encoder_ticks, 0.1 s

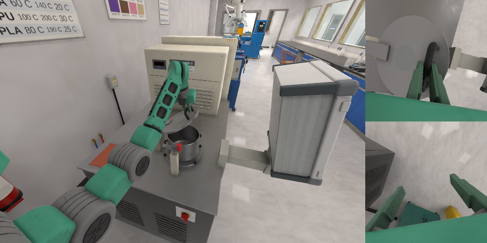R joints -14 -45 94 66 116 153 130, 377 -141 973, 0 0 -100, 0 -100 0, 104. L joints 38 47 37 41 134 132 141, 558 654 1155, 31 18 -94, 71 -70 10, 14. Torso joints 302. Base. Head 63 35. Camera 239 78 1542, 37 74 -57, 89 -45 0
1886,1535,3117,2798,3363,3789,3525,104,2478,2588,2464,2517,3577,3553,3656,14,302,0,0,2048,2770,2443

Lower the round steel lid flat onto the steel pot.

1885,1539,3116,2796,3364,3789,3527,104,2440,2562,2423,2543,3582,3482,3726,0,301,0,0,2048,2770,2443
